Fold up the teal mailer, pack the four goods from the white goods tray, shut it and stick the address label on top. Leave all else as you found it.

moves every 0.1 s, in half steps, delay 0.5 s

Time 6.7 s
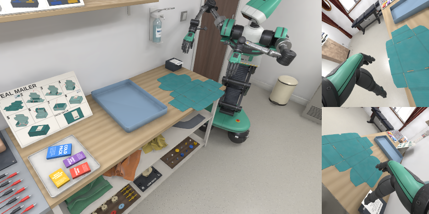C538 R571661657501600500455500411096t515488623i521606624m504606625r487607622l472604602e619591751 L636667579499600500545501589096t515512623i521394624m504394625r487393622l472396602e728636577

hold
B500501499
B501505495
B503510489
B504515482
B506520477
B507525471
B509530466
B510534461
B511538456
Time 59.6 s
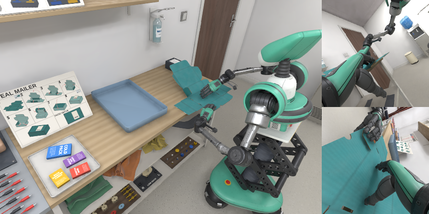C538 R603715570463587533429496430096t515487622i521604624m504607626r487607622l472604602e716668598 L602726523543561566467579448096t515512623i521394624m504393625r487393622l472396602e609701409

R509510507482506478500 L459406476485502510500m501500500e446434463
R511498505475508470500i505486504 L467402487473504517500m500499500e425414471
R512488503473508469500i504487503 L476400496462508524500e406392485
R512484501475506472500t502500501 L487414507462508526500e406388503
R508482499478506478500t498498501i502496501 L492436517468508523500
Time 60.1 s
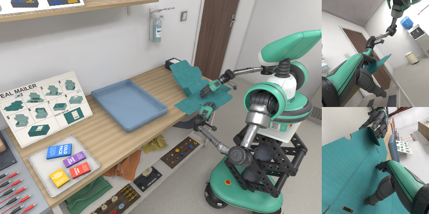C538 R603715570463587533429496430096t514488622i521605624m504607626r487607622l472604602e716668598 L598718520542562566467578447096t515512623i521394624m504394625r487393622l472396602e608698407

R506482499482506482500t497497500i497511498 L494452521472506519500
R508484503484506483500i496513497 L495464529475504516500e453484549
R515484509485506487500i496511497 L500478540479504516500e465534570
R521484514487508489500 L507486552481506516500e467558590
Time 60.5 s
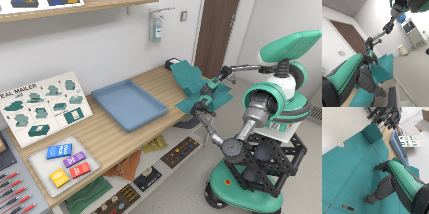C538 R605713570482597518425498434094t519491623i525593628m504607626r487607622l472604602e713666599 L592699517535580549455560434096t515512623i521394624m504394625r487393622l472396602e593681401

R533480525489512491500e531482505 L511488567481508516500e467554614
R552476543491518495500 L515496589480508518500e466544642
R570470559494524501500 L518506603478508520500
R583472566496526502500 L518520603478510520500
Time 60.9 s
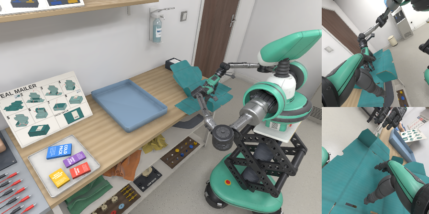C538 R608710570494600505422499437096t516488623i522602626m504607626r487607622l472604602e710664599 L591690521524592531445539426096t515512623i521394624m504394625r487393622l472396602e578667407

R583472570498526504500 L511536593482510518500
R577472573498526504500 L500558578487508513500
R570474580498528502500 L494574561493506509500
R557478587498530500500 L492582541497504506500
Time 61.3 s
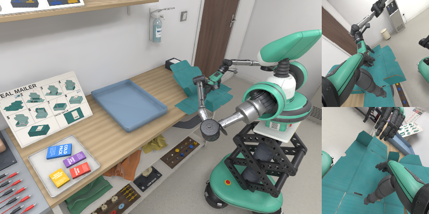C538 R616705576499600498416498446096t516488623i522605624m504607626r487607622l472604602e716661600 L592689536514598516437521425096t515512623i521394624m504394625r487393622l472396602e572678431

R541486594500532500500 L494578523
R522492598500530500500 L497568508
R499502597500526498500 L500554500
R475512591500522498500e460508518 L500542498
